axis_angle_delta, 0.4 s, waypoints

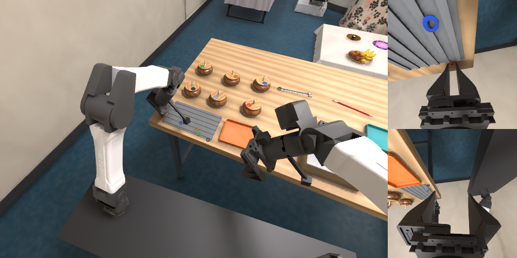R 276 -71 981, -2 64 -77, -96 20 19, 75. L 462 313 865, 12 49 -86, -96 27 3, 15. Camera 22 22 1495, 54 18 -83, 31 -95 0

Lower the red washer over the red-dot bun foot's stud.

right position: 0.0 0.0 0.0
left position: 1.5 -1.5 2.3; rotation: -0.19 -0.15 -0.97 5.7; gripper: 1.5
